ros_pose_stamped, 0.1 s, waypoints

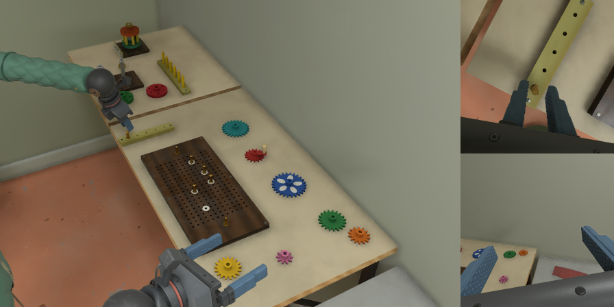R 651 -358 425, 93 37 -7, 37 -89 25, 110. L 555 532 71, 28 14 -95, 45 -89 0, 24. Base. Camera 475 -868 1121, 23 72 -65, 95 -30 1
right_pose: {position: {x: 0.6511, y: -0.3580, z: 0.4250}, orientation: {x: -0.697, y: -0.225, z: -0.680, w: 0.043}}
right_gripper: {position: 0.1100}
left_pose: {position: {x: 0.5553, y: 0.5320, z: 0.0714}, orientation: {x: -0.960, y: -0.230, z: -0.157, w: 0.037}}
left_gripper: {position: 0.0235}
base: {forward: 0.0000, left: 0.0000, turn_left: 0.000}

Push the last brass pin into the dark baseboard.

right_pose: {position: {x: 0.6501, y: -0.3577, z: 0.4256}, orientation: {x: -0.696, y: -0.225, z: -0.680, w: 0.043}}
left_pose: {position: {x: 0.5558, y: 0.5314, z: 0.0493}, orientation: {x: -0.960, y: -0.230, z: -0.157, w: 0.037}}
